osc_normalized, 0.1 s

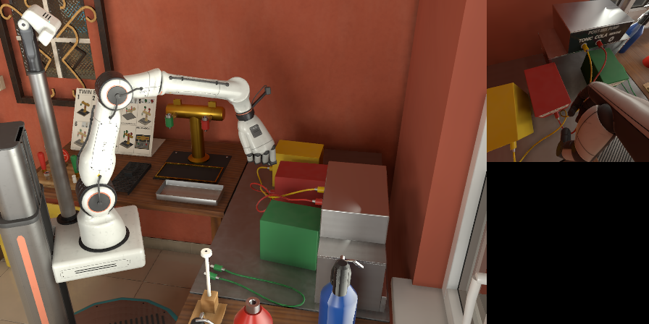R 666 102 221, 17 52 -84, 26 -84 -47, 16, tips 24 40 155, 24 94 156, 9 62 105, -14 57 94, -31 56 84. Base. Camera 179 -1450 1072, 23 85 -48, 96 -27 -2

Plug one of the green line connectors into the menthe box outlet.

[-0.031, -0.099, 0.031, -0.003, -0.006, 0.099, 0.76, 0.000, 0.000, 0.000, 0.000, 0.000, 0.000, 0.000, 0.000, 0.000, 0.000, 0.000, 0.000, 0.000, 0.000, 0.000, 0.000, 0.000, 0.000]
